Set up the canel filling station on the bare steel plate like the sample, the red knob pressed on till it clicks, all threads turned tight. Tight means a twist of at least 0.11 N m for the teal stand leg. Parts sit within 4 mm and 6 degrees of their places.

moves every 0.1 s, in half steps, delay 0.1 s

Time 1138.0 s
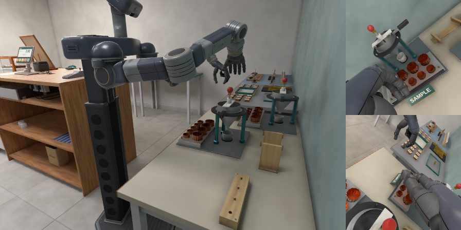C519 R569540485500600501537499593030t557603575i527643597m504653602r482642600l460620588e506515414 L579558577500600499412501547037t515479624i524427626m507427625r490460566l479461560e500555608

R498534509523500490500t499501499
R498550512534500486500
R499558514541500484500t501500499e472598462
R497560516541500484500 L497498497
R496556515534500486500t499500500
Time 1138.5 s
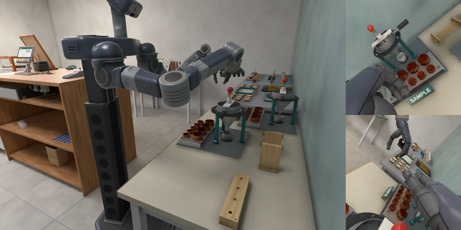C519 R570552490511595528535470589030t556604575i527643597m504654602r482645597l460623585e502532406 L579558577500600499412501547037t515479624i524427626m507427625r490460566l479461560e500555609

R497552513526500490500
R499544507516500493500
R497538500
R497530497
R496522499t501500500
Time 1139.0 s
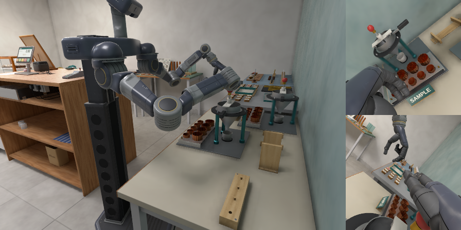C519 R570565493518588544532453582030t555604575i527643597m504654602r482645597l460623585e495552405 L579558577500600499412501547037t515479624i524427626m507427625r490460566l479461560e500556609

R496516499
R497514497
R498518499
R498522499e499506502
R500526497e497506500
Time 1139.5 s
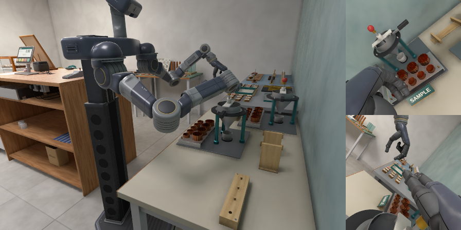C519 R570567493518588544532453582030t556604575i527643597m504654602r482645597l460623585e494554405 L579558577500600499412501547037t515479624i524427626m507427625r490460566l479461560e500555609

R500528497
R498530499
R498530499
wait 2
R498524499
R498518499
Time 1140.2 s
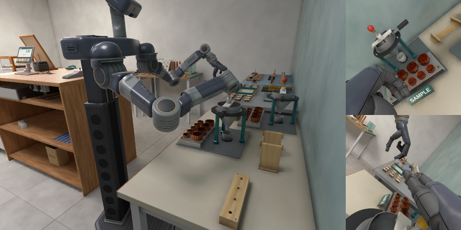C519 R570567493519588543532453582030t556604575i527643597m504654602r482645597l460623585e495553405 L579558577500600499412501547037t515479624i524427626m507427625r490460566l479461560e500556608

R498512499
R498508499
R497504497
R496498499
R496494499
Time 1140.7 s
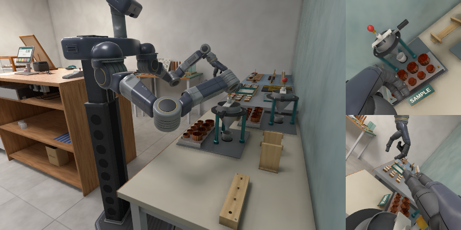C519 R570567493518589543532454583030t556604575i527643597m504654602r482645597l460623585e495553405 L579558577500600499412501547037t515479624i524427626m507427625r490460566l479461560e500556608

R497488500
R496474499
R496460499
R497458497
R498464499e508478499
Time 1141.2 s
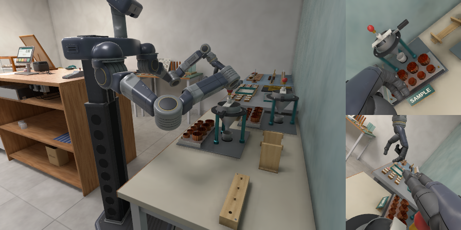C519 R570562493518588543532453582030t556604575i527643597m504654602r482645597l460623585e496551405 L579558577500600499412501547037t515479624i524427626m507427625r490460566l479461560e500555609

R498478499e504484498
Re503494500
hold
hold
R497480497
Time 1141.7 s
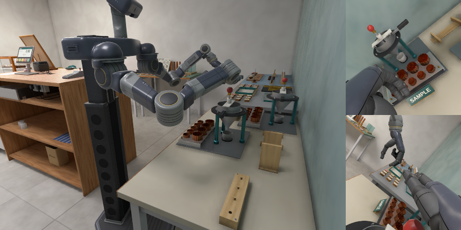C519 R570557493518588543532453582030t556604575i527643597m504654602r482645597l460623585e497548404 L579558577500600499412501547037t515479624i524427626m507427625r490460566l479461560e500556609

R495462496
R492450491500504503500
R488452477499510504500
R479472447495522506500e471468453
R467498420491532511500e449474436
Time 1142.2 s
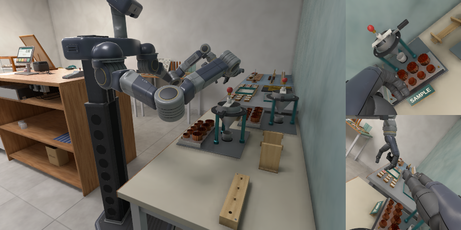C519 R569548491518589542536454581030t556604575i527643597m504654602r482645597l460623585e497543402 L579558577500600499412501547037t515479624i524427626m507427625r490460566l479461560e500556609

R461510405492538514500e433478430
R461514399490540515500e431474436
R462514400489540517500e428470442
R461514402489540517500e429468451
R461514402489540514500e429466458
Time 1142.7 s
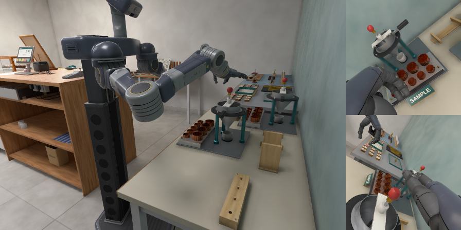C519 R560550465518594528568467566030t556604575i527643597m504654602r482645597l460623585e479535384 L579558577500600499412500547037t515479624i524427626m507427625r490460566l479461560e500555609

R462514400489540514500e432470466
R462514400489540517500e433466472
R464514401489540517500
R464514401489540514500
R463514403489540514500e443472488
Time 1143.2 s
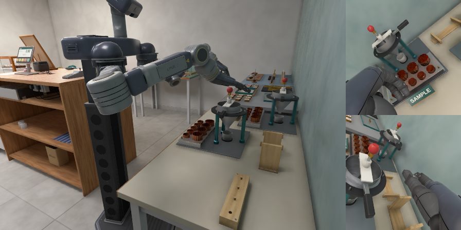C519 R550554437512599512592484537030t556604575i527643597m504654602r482645597l460623585e459526375 L579558577500600499412501547037t515479624i524427626m507427625r490460566l479461560e500555609

R466512408490536515500e452466492
R470512419492532514500
R476508440492524509500
R485506462495516506500
R492502481497508503500
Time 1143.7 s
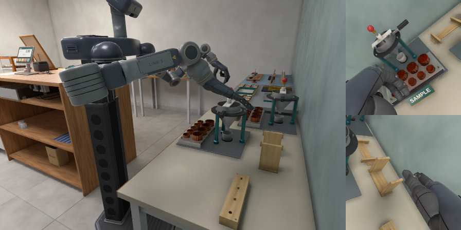C519 R541558414502600502600498507030t556604575i527643597m504654602r482645597l460623585e446520373 L579558577500600499412501547037t515479624i524427626m507427625r490460566l479461560e500555609

hold
hold
R497500500
hold
hold
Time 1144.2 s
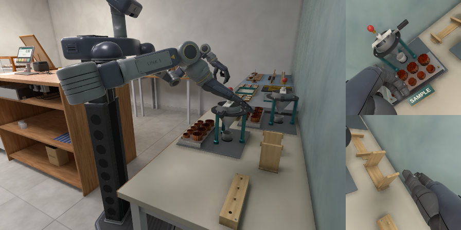C519 R540558412501600501600499503030t556604575i527643597m504654602r482645597l460623585e445520373 L579558577500600499412500547037t515479624i524427626m507427625r490460566l479461560e500555609

hold
hold
hold
hold
hold
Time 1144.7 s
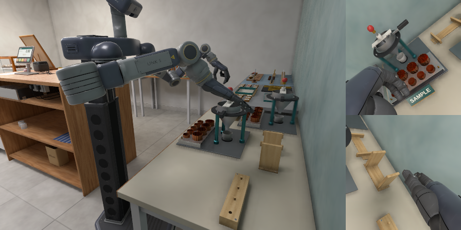C519 R540558412501600501600499503030t556604575i527643597m504654602r482645597l460623585e445520373 L579558577500600499412501547037t515479624i524427626m507427625r490460566l479461560e500555609

done
